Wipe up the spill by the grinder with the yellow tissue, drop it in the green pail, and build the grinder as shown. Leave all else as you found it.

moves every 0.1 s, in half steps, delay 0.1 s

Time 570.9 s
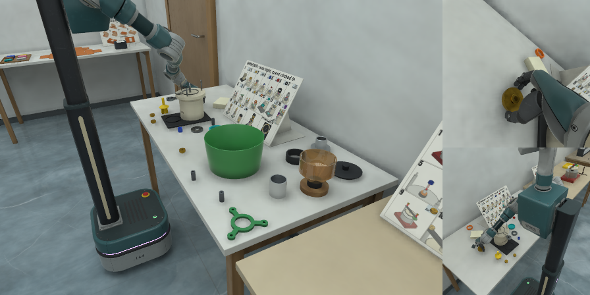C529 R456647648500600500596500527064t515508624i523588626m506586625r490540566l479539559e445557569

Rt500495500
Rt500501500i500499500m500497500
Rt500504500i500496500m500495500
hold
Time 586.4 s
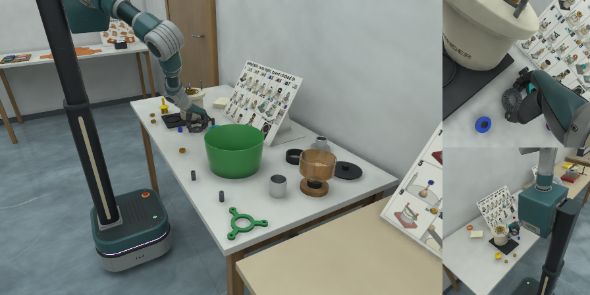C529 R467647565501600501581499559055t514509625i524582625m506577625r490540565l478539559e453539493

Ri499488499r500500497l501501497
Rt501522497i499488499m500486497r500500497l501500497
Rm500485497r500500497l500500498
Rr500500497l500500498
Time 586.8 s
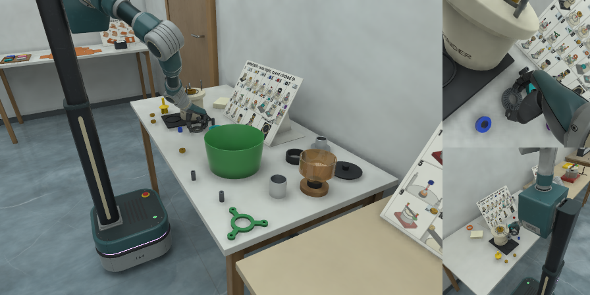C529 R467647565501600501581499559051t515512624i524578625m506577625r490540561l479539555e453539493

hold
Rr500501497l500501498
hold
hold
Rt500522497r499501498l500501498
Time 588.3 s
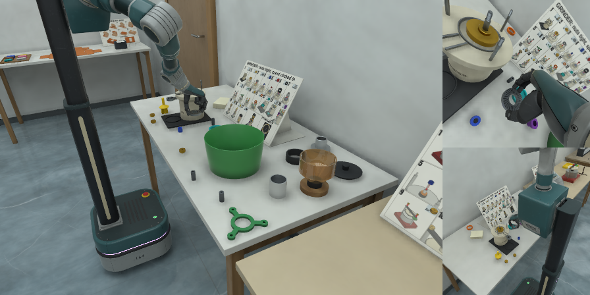C529 R466622565501600500581500559050t515511624i524577625m506576626r490543556l478541551e453524484

R492394533501492502500
R489402548501484502500
R485416568500478500500
R481434586500474500500e544478552
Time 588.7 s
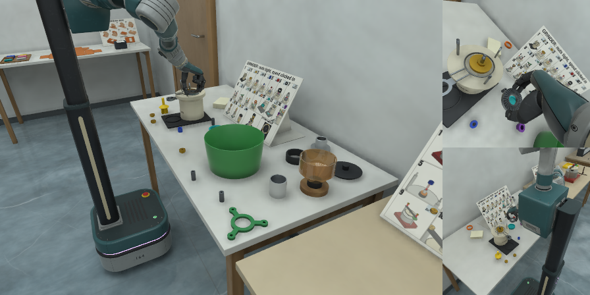C529 R465598573500600500576500565050t515511624i524577625m506576626r490543556l478541551e455514483

R479456600498472501500
R480476607498472501500
R479498600500474500500
R481514586502480499500
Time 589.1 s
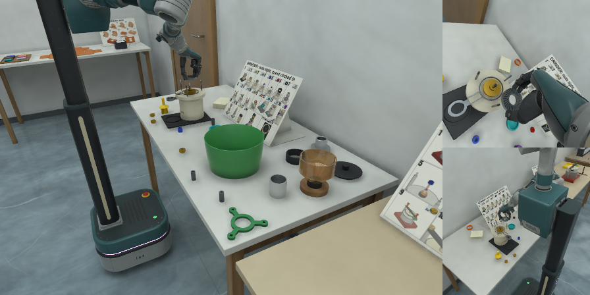C529 R461590593500600499562501579050t515511624i524577625m506576626r490543556l478541551e467513501

R484532553e518524554
R491538522500496500500e506520526
R496526502e499512507
R497508499502500499500
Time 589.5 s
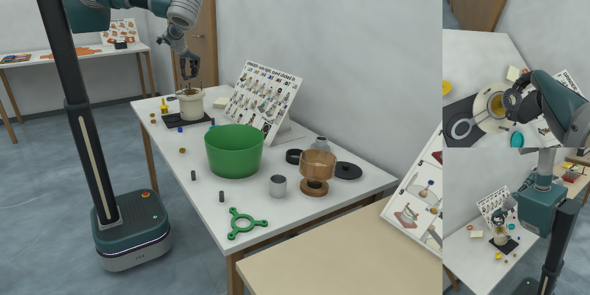C529 R459596603500600499556501583050t515511624i524577625m506576626r490543556l478541551e469517509

hold
hold
R498510501
R495524498
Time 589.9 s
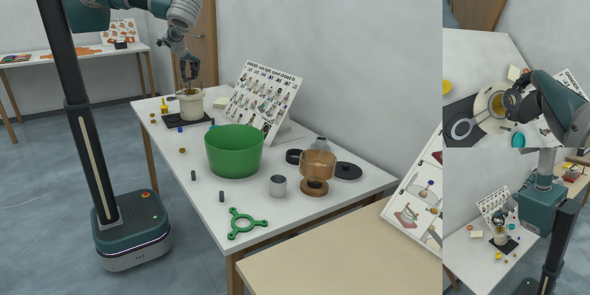C529 R458597603500600500556500583050t515511624i524577625m506576626r490543556l478541551e469518509

R494530496
R494530496
R497530499t500523497
R496528500
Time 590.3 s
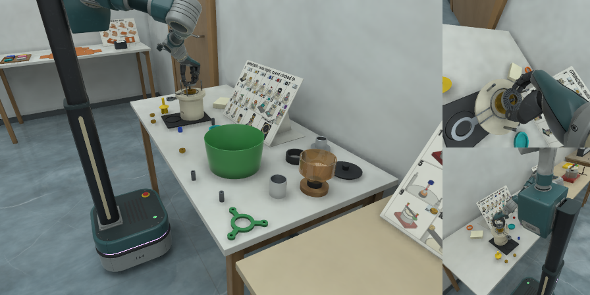C529 R458603602500600500556500583050t515511624i524577625m506576626r490543556l478541551e468523509

R498522501
R497516499
R498512501
R496510502
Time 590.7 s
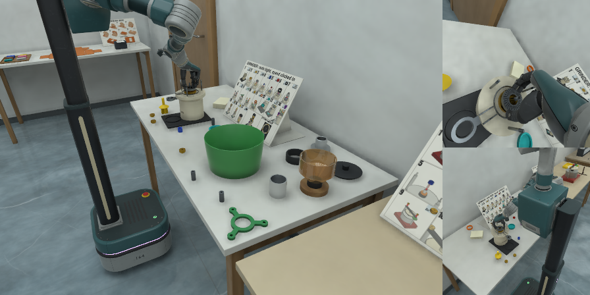C529 R458608602500600500556500583050t514511624i524577625m506576626r490543556l478541551e467525509

R496506502
hold
hold
Rt500512499i500496499m500493498
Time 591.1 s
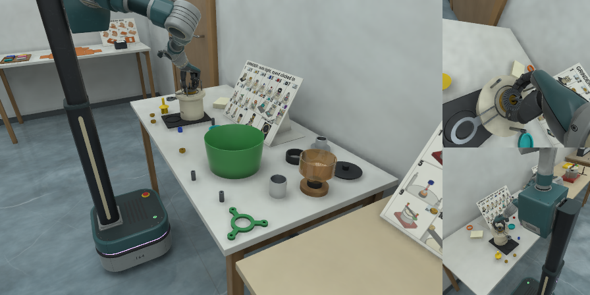C529 R458609602501600500556499583053t514509624i524577626m506576625r490543556l478541551e467526509

Rt500501500i500500501m500499500
Rt500499500i500501500m500501500
Rt500499500i500502500m500502500
Rt500499500i500502500m500502500
Rt500498500i500503500m500503500
Rt501494500i500509500m500511500r500498504l500500502
Rt501496500m500509500l500499503
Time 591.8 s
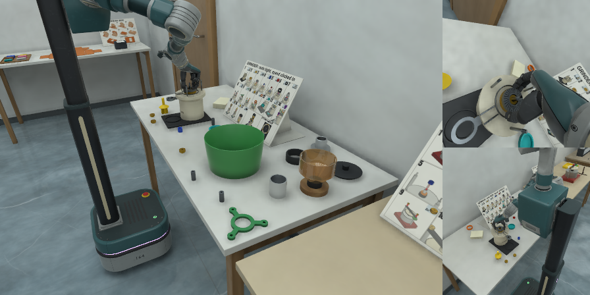C529 R458609602500600500556500583058t514507624i524580626m506580625r490543556l478541551e467526509

Rt501499500r500498507l501498506
hold
Rt500502500r500500503l500500503
R498498501r500500502l500500502
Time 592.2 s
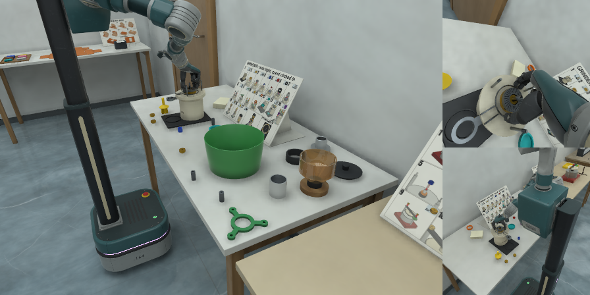C529 R458609602500600500556500583068t515505624i524588626m506588625r490541563l479540557e467526509

Rr500500502l500500502
Rr500500502
R496488502r500500502e505486502
R496470502
R503452492t500505500i500495500m500494500
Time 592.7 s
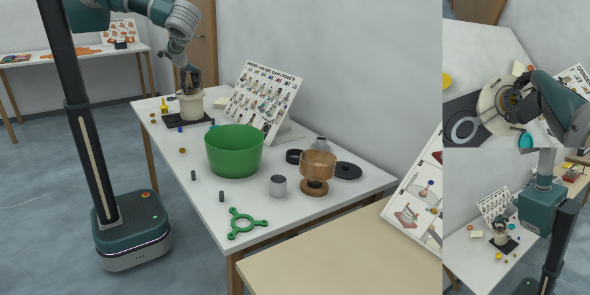C529 R458608602500600500556500583067t515506625i524588626m506588625r490541566l478539559e468523510

R515438472t500511500i500489500m500489500
R527446448t500511500i500489500m500488500
R536468426t500510500i500495500m500495500e472450418
R529498411498502501500t500503500i500495500m500495500e460466413
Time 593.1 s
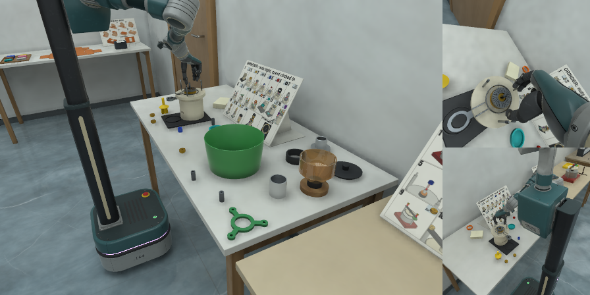C529 R461597597501600500556500583048t515515625i524578626m506578626r490541566l478540559e466516502

R509522408500506500500t500503500e451488417
R480542416500514500500i499498500m500498500
R457556428500524500500t501509498i499495499m500495498r500500498l501500499
R441562440500528500500t500501500i500499500m500500499r500499500l501500501
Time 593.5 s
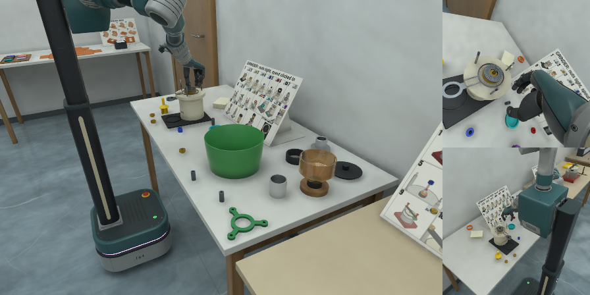C529 R464601578500600500560500580039t515519625i524574626m506573626r490541566l478540559e457514485

R434564446500530500500m500501500
R436568454499530498500r500500501
R442576460499526498500i500501500e485550505
R457582473500518500500e493550517
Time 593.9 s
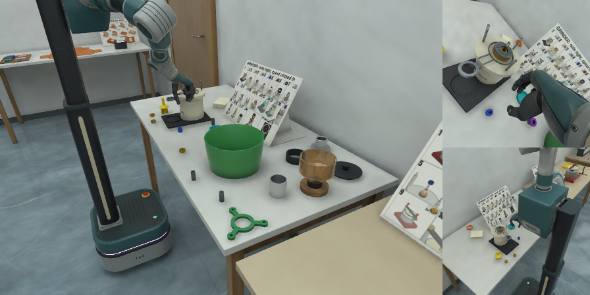C529 R450617565500600500577500563037t515521625i524573626m506573625r490540566l479539560e449526481

R479586486e498546523
R494578496
R497560499
R498536501
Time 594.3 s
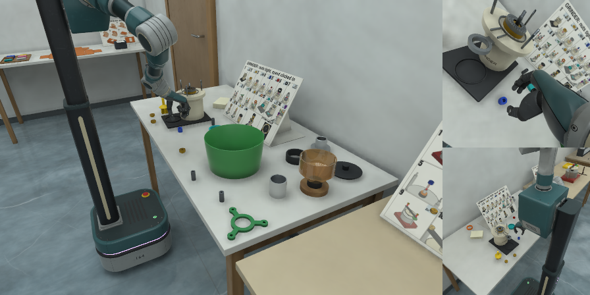C529 R446634562500600500581500559038t515520625i524573625m506573625r490540566l479540560e449535486

R498514501499500498500
hold
hold
R498512505
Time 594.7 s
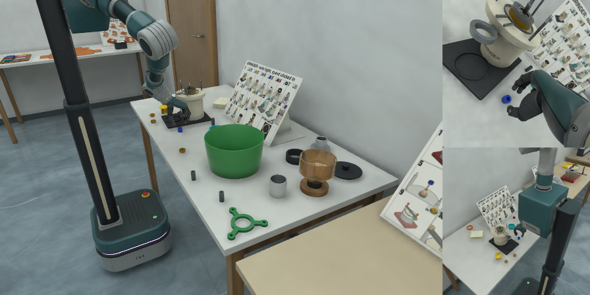C529 R446637562500600500581500559038t515520625i524573625m506573625r490540566l479540560e449537487

R500526509t500503500i500497500m500498500
R499532507t500504500i500498500m500499500
R499528503t501510498i500496499m500496499r500500498l500500498
R498522501t500504500i500496500m500496500r499500500l500499500
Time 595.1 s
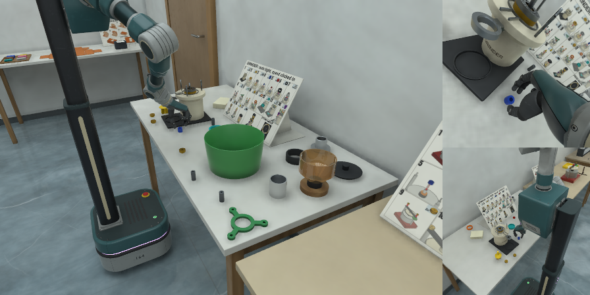C529 R447642563500600500581500559033t515524625i524571625m506572625r490540566l479540560e449541489

R497516499t500504500i500496500m500496500r500500501
R497508499i500496501m500496501r500500501l500500501
R498502501t500503500i500495500m500496500
Rt500504500i500495500m500495500
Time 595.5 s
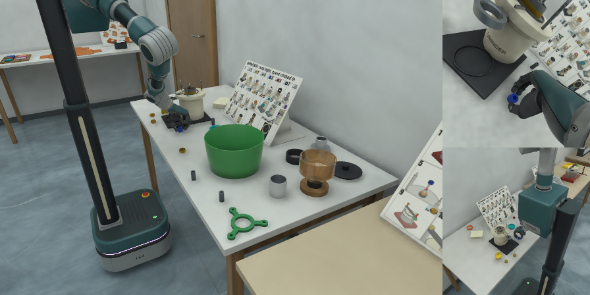C529 R447645563500600500581500559023t515529624i524566626m506567625r490540566l479539560e448542490

Ri500494500m500495500
Rt500504500i500495500m500495500
Rt500499500i500500499m500495500
Rt500503499i499497499m500499499
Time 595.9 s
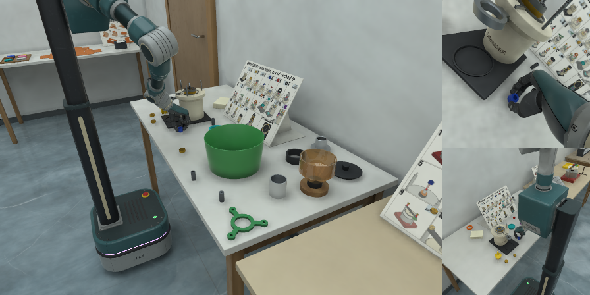C529 R447645563500600500581500559016t515530625i524561626m506562626r490540566l479539560e448542490

Rt501511497i499493498m500497498r500500498l500500498
Rt501518494i499490497m500495497r500500497
Rt501516495r500500497l501500497
R498496501t501516495i498491497m500494497r500500497e505494502
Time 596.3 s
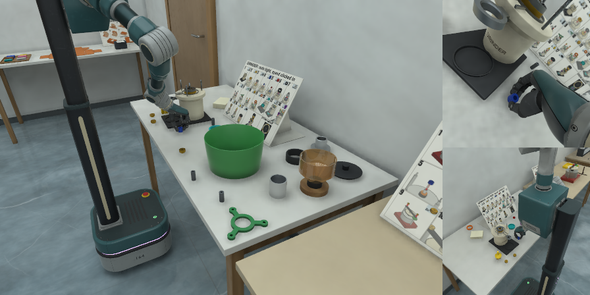C529 R447645563500600500581500559014t515532624i524560625m506561625r490540564l479539558e448542490

R498478501m500493497r500500497l501501497e509484495
R498454501t502516495r500500497
R496428502r500500497l500500498
R496408502t502517495i498490497r500500497l500500498
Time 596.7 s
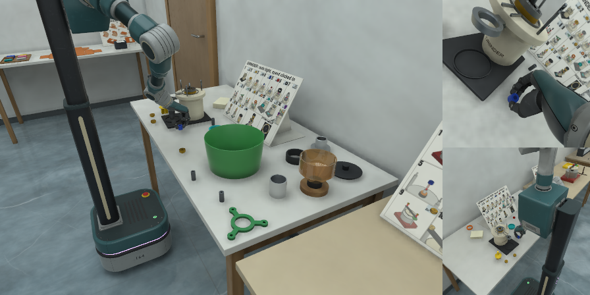C529 R447639563500600500581500559014t515532624i524560625m507561625r490540561l479540555e449537487

R497394504t503518494m499492497l500500498e502438463
R499390507t503520493i498489496r500501498l500501498
R502388513498500501500t503521493i498488496m499491497l500501498
R504390521r500501499
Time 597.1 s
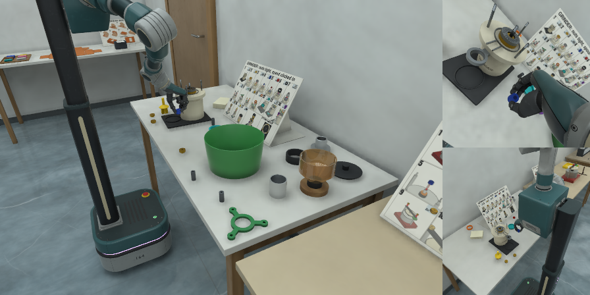C529 R447617564501600500581500559013t515532624i524560626m506561625r490540558l479541552e449525480

R506394535501492502500r500501499l500501499
R510402551501484502500e519458506
R517418570500476500500
R523438589500472500500t502520493r499501499
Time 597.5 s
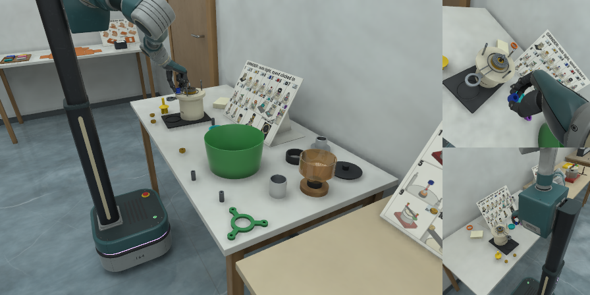C529 R449595572500600500576500565013t515533624i525560626m506561625r490541557l478542551e453517482

R527460601500472500500
R528476604500474500500
R527498601500476500500e550496585
R522516588500480500500e539502577
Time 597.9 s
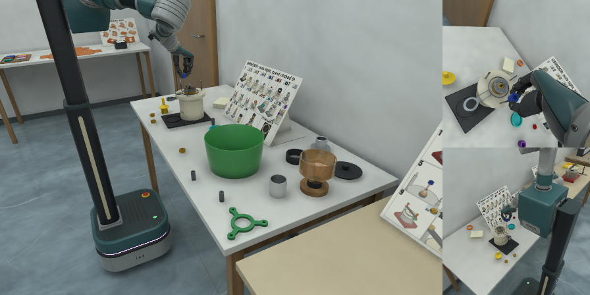C529 R454588590500600500563500577013t515533624i525560626m506561625r490542556l478542551e462516494

R512532554e521512550
R502536521
R496526502502500499500
hold
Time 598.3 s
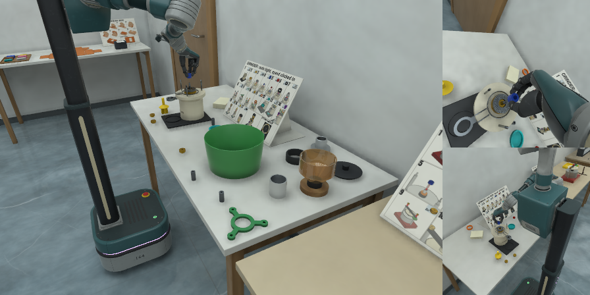C529 R458594602500600499556501583013t515533624i525560626m506561625r490542556l478542551e468519506

hold
hold
hold
Ri497487495r500501500
R497502499
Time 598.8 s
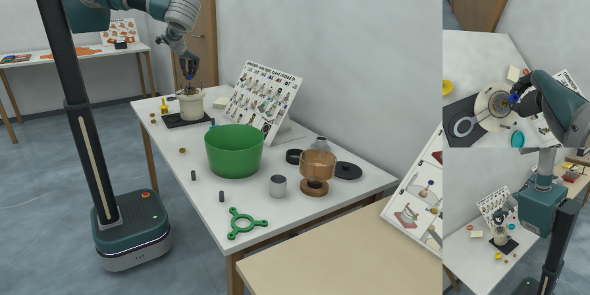C529 R458594602500600500556500583013t515533624i524560626m506561625r490542556l478542551e468519506

R496508496502500499500
R497510495
R496512497502500499500
R498512501
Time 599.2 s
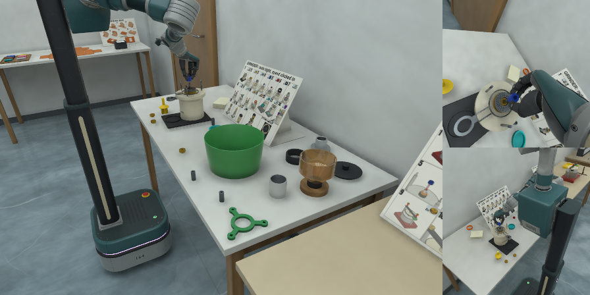C529 R458596601500600501556499583013t515532624i524560626m506561625r490543556l478542551e467521505

R496512502
R496512502
R496512500
R498510501
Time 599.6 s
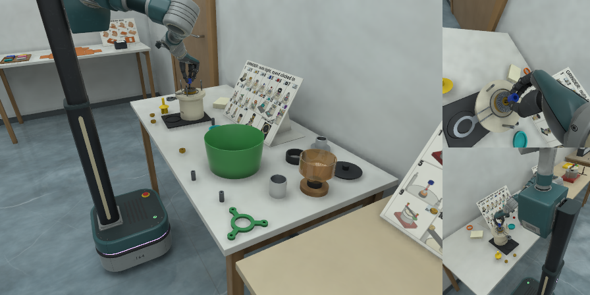C529 R457599601501600501556499583013t515532624i524560626m506561625r490543556l478542551e466522505

R498504501
hold
hold
R497508499
R497518499
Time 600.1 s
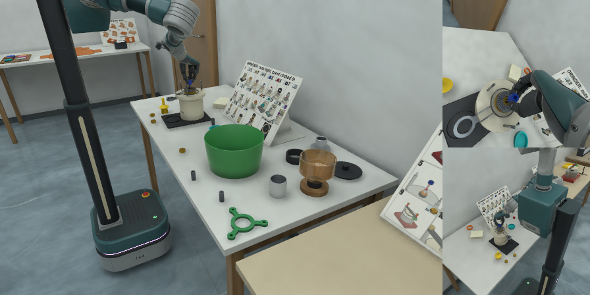C529 R458600601501600501556499583013t515532624i524560626m506561625r490543556l478542551e466523505

R496524502
R496522502
R498518501
R497514499
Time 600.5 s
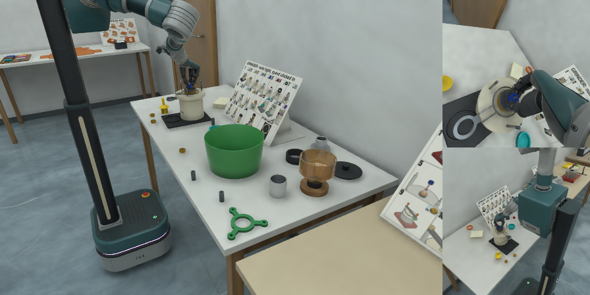C529 R458605601500600501556499583013t515532624i524560626m506561625r490543556l478542551e465526506

R498508501
hold
hold
hold
hold
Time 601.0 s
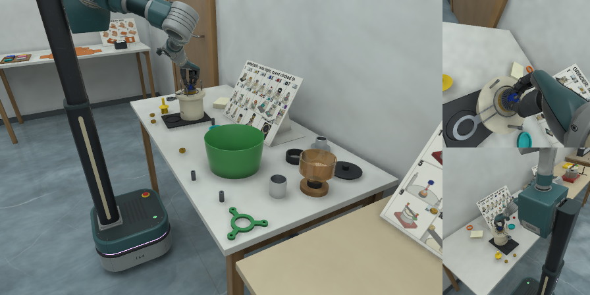C529 R458606601500600501556499583013t515532624i524560626m506560625r490543556l478542551e465527506

hold
R498502501
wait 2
Rt501515495i498490496m500494497
Rt500505499i499497499m500498499
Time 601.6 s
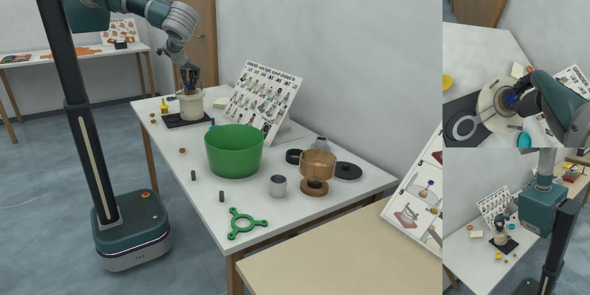C529 R458606601501600501556499583013t515532624i524560625m506560625r490543556l478542551e465527506

Rt500499500i500501500m500501500
Rt500499500i500501500
Rt500499500i500502500m500502500
R496500500t500498500i500502500m500503500
Rt500495500i500507500m500506500r500499501l500499501
Rt500493500i500508500m500507500r500498504l500500503
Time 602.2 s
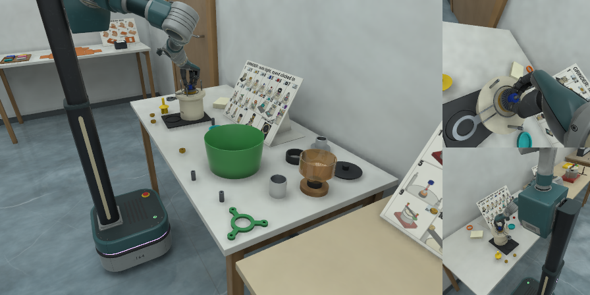C529 R458606601500600501556499583019t515529625i524563626m506564625r490543556l478542551e465527506

Rt500496500i500506500r500499503l501498505
Ri500502500r500499507l500499503
Rr500499505l501498504
R498498501r500499505
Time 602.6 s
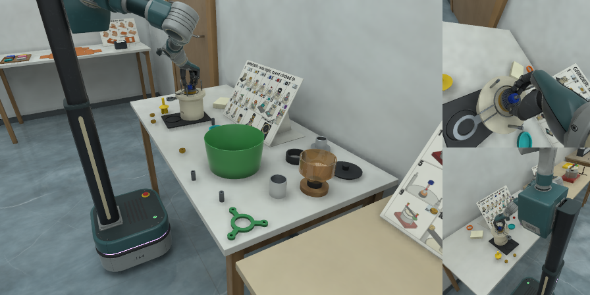C529 R458606601500600501556499583031t515524625i524570626m506570625r490541561l478540555e465527506

Rr500500502l501499503
Rr500500502
R498494501r500500501
R498478501l500500501e505482497
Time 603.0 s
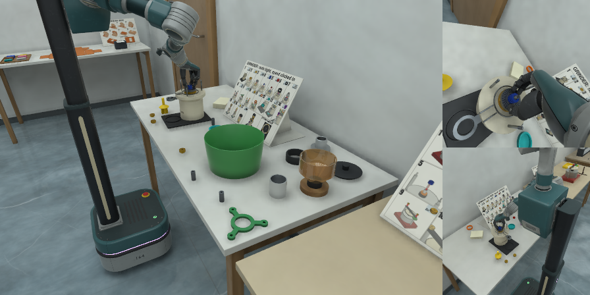C529 R458606601500600501556499583031t515524625i524570626m506570625r490540566l479539559e465527506

R501460497500502500500t500497500i500502500m501503500e505472493
R516454483500510500500t500495500i500505500m501506500e499468476
R533458463500520500500t500495500m500505500e490468458
R552484442500528500500
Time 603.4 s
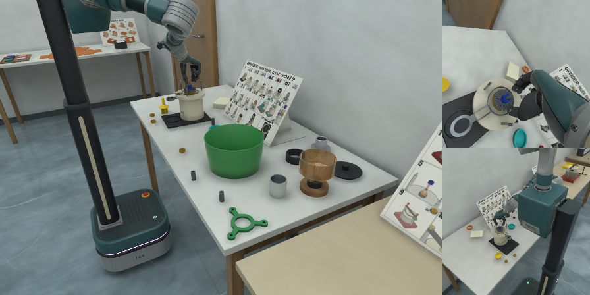C529 R461597597501600501562499579039t515520625i524574626m507575625r490540566l479539560e465520501

R564510432498532501500
R570528426498532501500
R570532426500532500500
R570532426500532500500e477492463
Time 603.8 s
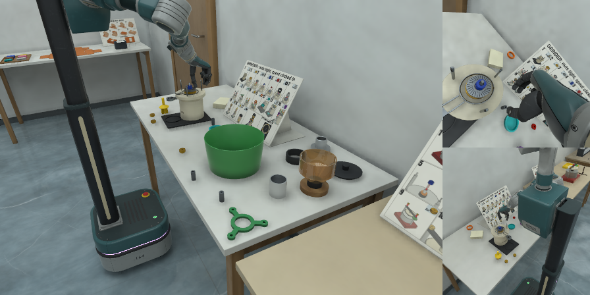C529 R476602582500600501578500562041t515519624i524575626m506575625r490540566l479539560e459519490

R568530427499532498500e480494470
R568530427499532498500e483496475
R569532424499532498500e485498479
R570532426500532500500
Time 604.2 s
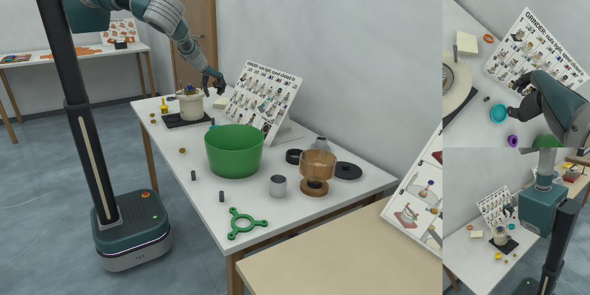C529 R492609567500600501591500542041t515519624i524575626m506575625r490540566l479539560e456518485

R568532427499534498500
R568536430499534498500
R565542429497532499500
R561550435499532498500
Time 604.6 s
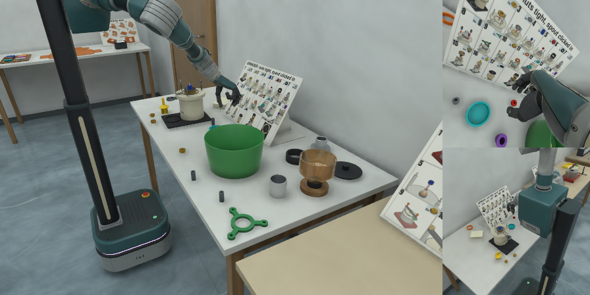C529 R507617551500600500598500519041t515519624i524575626m506575625r490540566l479539560e454520484

R555560441499532498500e510526524
R544570453499530498500e513534534
R531572469499526498500e510542538
R514564484499518498500e506542535
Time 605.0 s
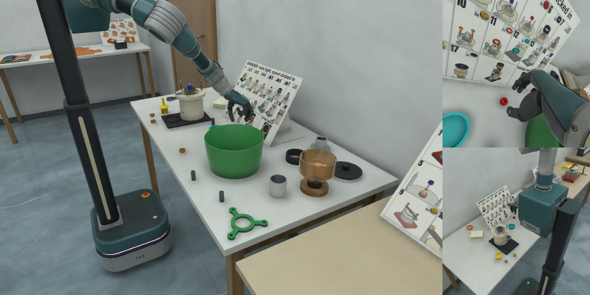C529 R517631541500600500600501498041t515519624i524575626m506575625r490540566l479539560e456527490

R502546495499510498500
R497524499
hold
hold
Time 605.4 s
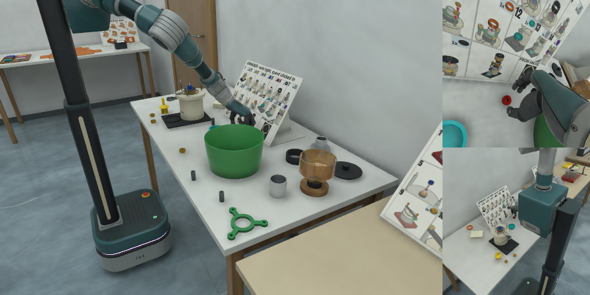C529 R518638540500600500600500493041t515519624i524575626m506575625r490540566l479539560e457531493

R496498502
hold
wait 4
R499514503
R500530504t500503500i500497500m500498500
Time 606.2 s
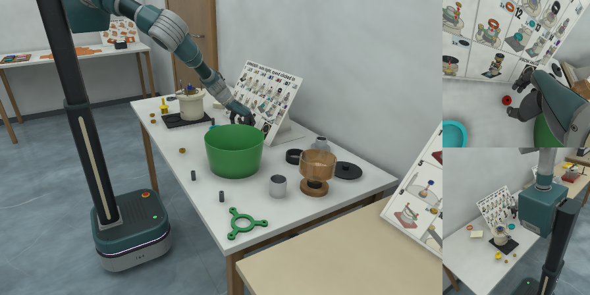C529 R518638540500600500600500493041t515519624i524575626m506575625r490540566l479539560e457531493

R498538505t501505500i500498500m500499500
R497536504t501512498i499495499m500496499r500500498l500501498
R497528499t500502500i500499500m500499500r500500499l501500500
R498518501t500498500m500498500r500500501
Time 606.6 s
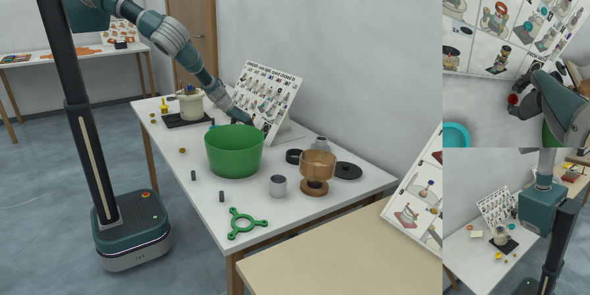C529 R518647541500600500600500493030t516527624i523571625m506572625r490540565l479539558e456537498

Rr500500501l500500501
Rt499495501
Ri500503501
R496506500498500501500t499495501i500504501
Rt499494501
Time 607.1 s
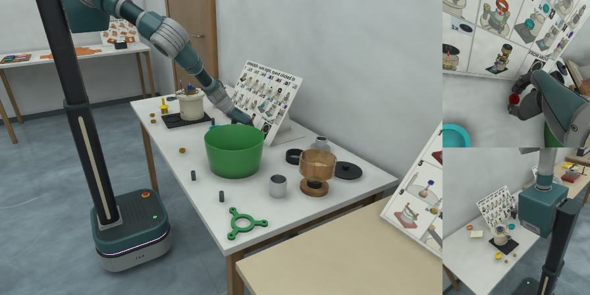C529 R518647541500600501600500493031t515525624i524569625m506572625r490540566l478539559e456538499

Ri500505501
Rt500499501i500500501m500498501
Rt500503500i500496500m500496500
R493508499t500504500m500495500
Rt500505500i500494500m500495500
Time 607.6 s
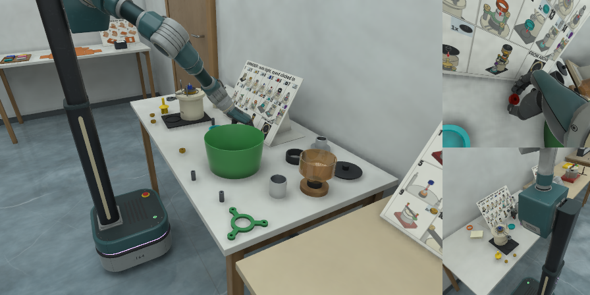C529 R518647541500600500600500493029t515524625i523568626m506568625r490540566l478539559e457538499

Rm500495500
Rt500506500i500495500m500495500
Rt500507500i500493500m500495500
Ri500493499m500495500
